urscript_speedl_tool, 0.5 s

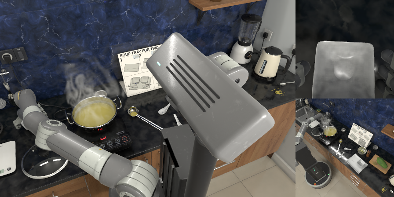R -715 1031 990, -33 89 32, 70 0 72, 123, tips 0 -75 176, 30 72 179, 0 72 179, -30 72 178. Base. Camera 1086, -1 66 75, 100 1 0

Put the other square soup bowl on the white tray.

speedl(in_tool([-0.004, 0.000, 0.009, 0.00, 0.00, 0.00]), a=5)
rq_move(51)
set_thumb([0.000, 0.005, 0.000])
set_index([0.000, -0.003, 0.000])
set_middle([0.000, -0.003, 0.000])
set_ring([0.000, -0.004, 0.000])
set_base([0.000, 0.000, 0.000])
